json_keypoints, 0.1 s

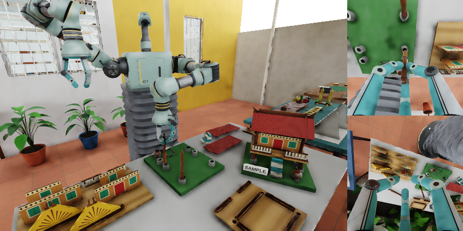R 375 -364 440, 0 0 -100, 0 100 0, 29, tips 0 -23 147, 20 11 147, -20 11 147. L 460 -78 169, 0 0 -100, 67 -74 0, 6, tips 0 11 146, 11 -6 147, -9 -5 146. Base. Camera 1104 -328 530, -86 40 -33, 43 90 -2
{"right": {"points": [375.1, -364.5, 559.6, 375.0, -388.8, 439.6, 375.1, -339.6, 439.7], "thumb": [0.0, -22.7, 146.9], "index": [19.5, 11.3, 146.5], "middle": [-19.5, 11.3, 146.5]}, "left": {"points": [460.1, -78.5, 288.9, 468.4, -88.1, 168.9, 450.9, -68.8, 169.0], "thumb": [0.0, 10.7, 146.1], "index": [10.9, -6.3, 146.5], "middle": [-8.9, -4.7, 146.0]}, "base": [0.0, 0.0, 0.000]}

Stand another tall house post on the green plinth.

{"right": {"points": [375.2, -364.3, 559.6, 375.0, -388.9, 439.6, 375.1, -339.4, 439.7], "thumb": [0.0, -22.6, 146.9], "index": [19.8, 11.5, 146.7], "middle": [-19.8, 11.5, 146.7]}, "left": {"points": [459.6, -79.0, 285.6, 467.1, -85.6, 165.6, 453.6, -70.8, 165.6], "thumb": [0.0, -0.7, 140.0], "index": [-4.8, 2.8, 136.9], "middle": [5.8, 3.2, 136.7]}, "base": [0.1, -0.1, 0.000]}
